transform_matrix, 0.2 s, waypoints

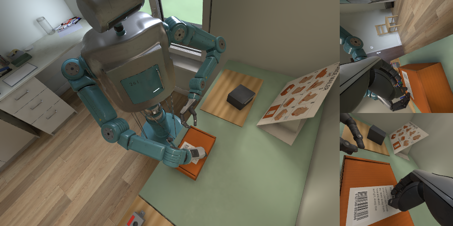R 524 70 853, -10 4 -99, 27 96 1, 10, tips 15 34 125, 21 59 126, 4 59 125. L 379 131 890, 83 -10 -54, 13 99 0, 19, tips 15 -30 124, 21 -64 125, 4 -64 125. Base. Camera 723 -53 1638, -53 13 -84, 44 88 -15
right matrix: -0.957 0.272 -0.099 0.524 0.270 0.962 0.036 0.070 0.105 0.008 -0.994 0.853; gripper: 0.010; thumb: 0.015 0.034 0.125; index: 0.021 0.059 0.126; middle: 0.004 0.059 0.125
left matrix: -0.537 0.125 0.834 0.379 0.070 0.992 -0.104 0.131 -0.841 0.002 -0.541 0.890; gripper: 0.019; thumb: 0.015 -0.030 0.124; index: 0.021 -0.064 0.125; middle: 0.004 -0.064 0.125
base: 0.000 0.000 0.000

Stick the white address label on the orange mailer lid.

right matrix: -0.957 0.272 -0.105 0.524 0.270 0.962 0.030 0.069 0.109 0.000 -0.994 0.847; gripper: 0.015; index: 0.021 0.059 0.125; middle: 0.003 0.071 0.130
left matrix: -0.654 -0.086 0.751 0.376 -0.162 0.986 -0.029 0.156 -0.739 -0.141 -0.659 0.888; index: 0.021 -0.063 0.126
